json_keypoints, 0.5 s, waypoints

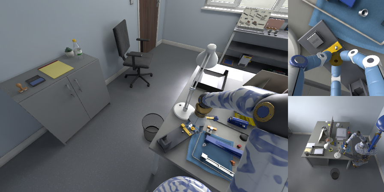R 486 139 94, 0 -2 -100, -100 9 0, 17, tips 0 -17 146, 15 8 145, -14 8 145. Base. Head 31 46. Camera 9 193 764, 59 36 -72, 52 -85 0
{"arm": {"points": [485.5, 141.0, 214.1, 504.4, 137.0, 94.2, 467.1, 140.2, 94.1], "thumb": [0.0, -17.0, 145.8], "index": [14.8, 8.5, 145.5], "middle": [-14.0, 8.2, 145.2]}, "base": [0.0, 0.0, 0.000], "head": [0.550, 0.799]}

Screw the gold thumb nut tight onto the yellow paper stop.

{"arm": {"points": [482.9, 142.9, 188.6, 494.0, 140.0, 68.7, 471.2, 141.4, 68.7], "thumb": [0.0, -1.0, 137.8], "index": [-4.4, -3.2, 133.5], "middle": [4.6, -2.7, 134.2]}, "base": [0.1, 0.0, 0.000]}
